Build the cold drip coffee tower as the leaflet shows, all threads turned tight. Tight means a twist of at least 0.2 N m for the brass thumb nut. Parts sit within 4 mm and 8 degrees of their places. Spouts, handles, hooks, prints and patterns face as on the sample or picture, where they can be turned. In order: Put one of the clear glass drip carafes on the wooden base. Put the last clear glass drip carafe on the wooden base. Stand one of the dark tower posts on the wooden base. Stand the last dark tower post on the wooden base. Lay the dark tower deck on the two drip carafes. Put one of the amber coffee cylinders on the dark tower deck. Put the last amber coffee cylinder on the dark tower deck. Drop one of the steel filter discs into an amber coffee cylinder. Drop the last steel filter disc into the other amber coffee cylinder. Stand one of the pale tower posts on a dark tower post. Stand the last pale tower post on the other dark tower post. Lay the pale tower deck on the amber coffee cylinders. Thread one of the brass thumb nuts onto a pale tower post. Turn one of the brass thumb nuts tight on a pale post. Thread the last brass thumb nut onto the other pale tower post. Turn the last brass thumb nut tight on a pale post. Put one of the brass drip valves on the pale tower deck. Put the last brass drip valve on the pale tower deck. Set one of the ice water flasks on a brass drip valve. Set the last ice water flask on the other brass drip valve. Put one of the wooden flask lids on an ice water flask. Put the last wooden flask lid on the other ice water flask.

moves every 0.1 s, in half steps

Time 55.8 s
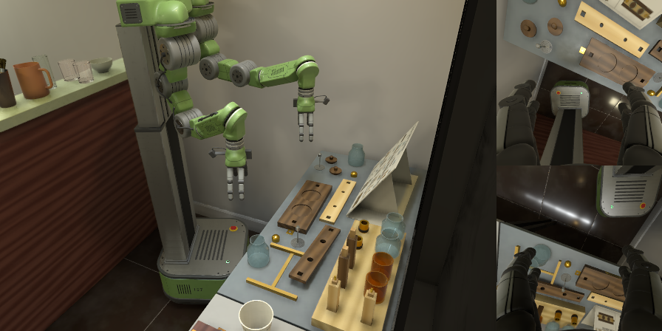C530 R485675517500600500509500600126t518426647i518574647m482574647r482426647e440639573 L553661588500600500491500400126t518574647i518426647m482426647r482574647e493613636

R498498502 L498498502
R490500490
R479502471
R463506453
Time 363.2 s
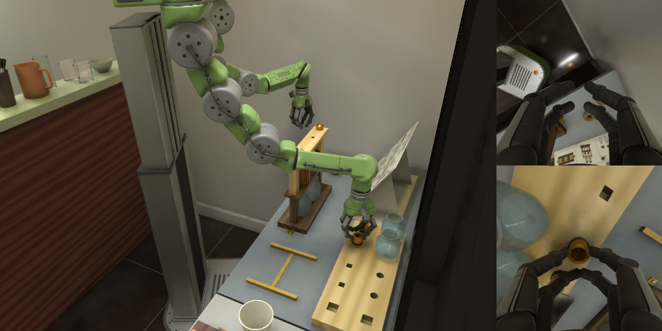C530 R581706484500600500400500498024t519479647i518520647m482507642r482496642e506622487 L557680645500600500588500547014t518515647i518485647m482485646r482515646e492612602

R492430514
R483426534
R473426553
R466426565500498502500
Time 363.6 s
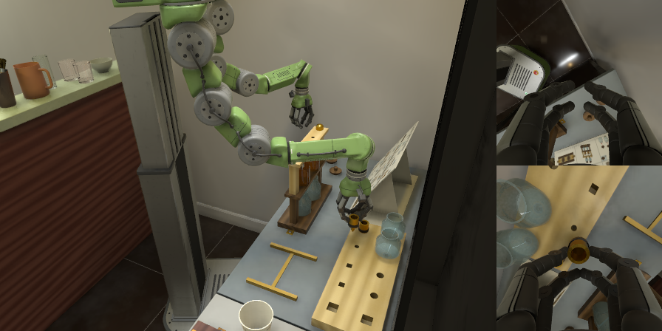C530 R577691491501600500400501498024t519479647i518520647m482507642r482496642e499623490 L557680645500600500588500548014t518515647i518485647m482485646r482515646e492612602

R464424567
R464424569
R464424569
R464422569
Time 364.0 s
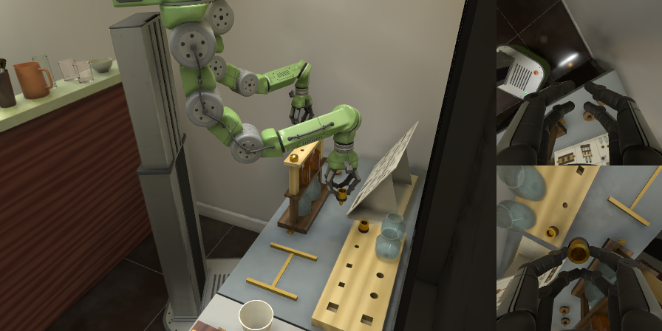C530 R569674505501600500400501497024t519480647i518520647m482507642r482496642e493623494 L557680645500600500588500548014t518515647i518485647m482485646r482515646e492612602

R466422569500498502500
R466424569
R466424569
R464424569
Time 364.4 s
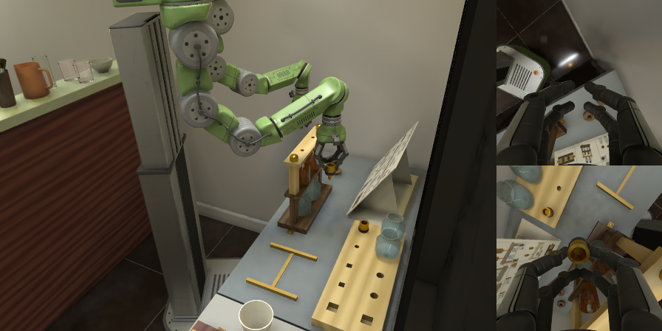C530 R562658520501600500400501497024t519479647i518520647m482507642r482496642e492619498 L557680645500600500588500547014t518515647i518485647m482485646r482515646e492612602

R464424567
R462426569502498500500
R462428573
R458442577500498502500
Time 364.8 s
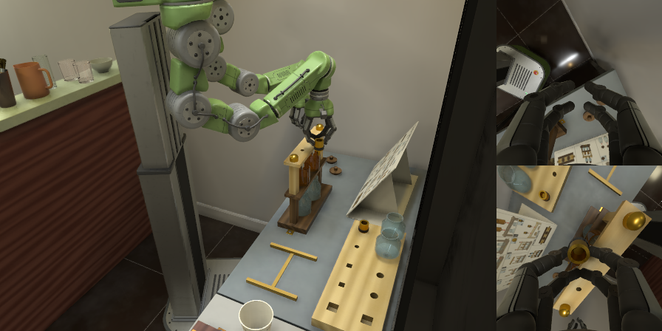C530 R555642536501600500400501496024t519479647i518520647m482507642r482496642e490608502 L557680645500600500588500547014t518515647i518485647m482485646r482515646e492612602

R454456585
R454472589
R454482591
R458488579502498500500
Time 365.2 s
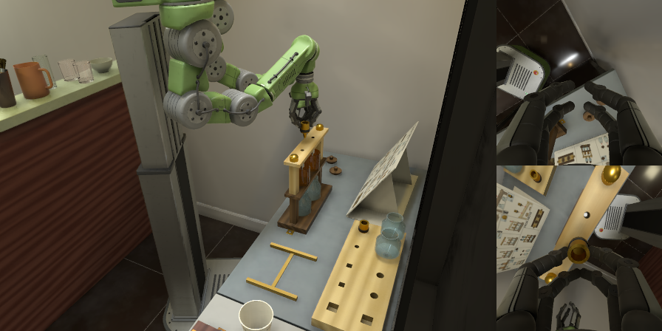C530 R545636555500600499400500495024t519479647i518520647m482507642r482496642e489601509 L557680645500600500588500547014t518515647i518485647m482485646r482515646e492612602

R464490563
R475492543
R483494524
R492498508
